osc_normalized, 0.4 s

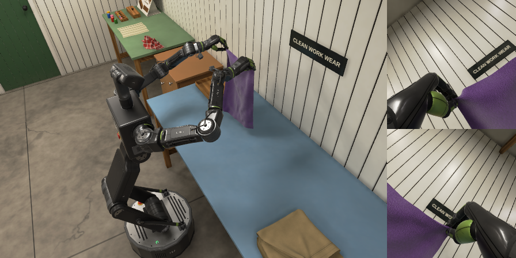R 684 -136 568, 80 11 -59, 59 8 81, 0, tips 14 40 124, 22 49 125, 3 49 125, -13 47 122, -28 49 110. L 691 128 568, 79 -11 -60, -59 9 -80, 0, tips 16 -37 124, 21 -50 125, 6 -44 124, -13 -47 122, -28 -49 109. Base. Camera -128 -1300 1419, 27 69 -67, 90 -43 -9

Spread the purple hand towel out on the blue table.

[0.354, -0.009, -0.111, 0.005, -0.054, 0.002, 1.00, 0.000, 0.000, 0.000, 0.000, 0.000, 0.000, 0.000, 0.000, 0.000, 0.000, 0.000, 0.000, 0.000, 0.000, 0.000, 0.359, -0.011, -0.112, -0.008, -0.061, -0.004, 1.00, 0.000, 0.000, 0.000, 0.000, 0.000, 0.000, 0.000, 0.000, 0.000, 0.000, 0.000, 0.000, 0.000, 0.000, 0.000, 0.000, 0.000, 0.000]
